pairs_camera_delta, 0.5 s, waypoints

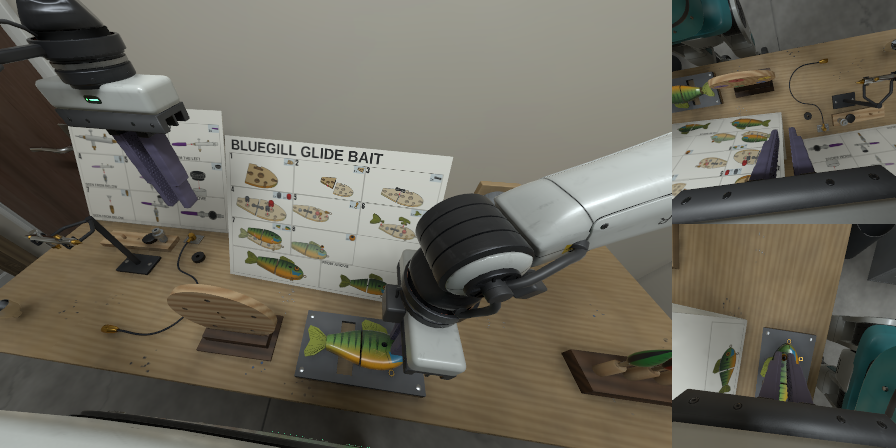R 102 191 361, 1 68 74, -13 73 -67, 10. L -253 -43 362, 0 69 72, -99 -11 11, 19. Base. Head 7 46. Camera 458, 0 -69 -72

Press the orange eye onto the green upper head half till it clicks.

R: position x=-2 y=+5 z=+5 rotation rx=-0.2 ry=+0.1 rz=+0.1 grip=-10 | L: position x=+0 y=+0 z=+0 | base forward=+0 left=+0 turn_left=+0.0 | head pan=-0.1 tilt=+0.0
